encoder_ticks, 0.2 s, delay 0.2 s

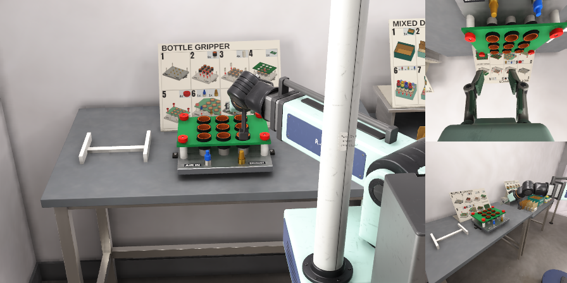R joints -34 91 12 12 -37 -50 -131, 632 269 223, 80 -1 -60, 2 100 0, 50. Torso joints 698. Camera -847 385 923, 88 -2 -48, -4 -100 -3
1657,3087,12,12,1625,1478,558,50,698

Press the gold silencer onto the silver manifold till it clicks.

done
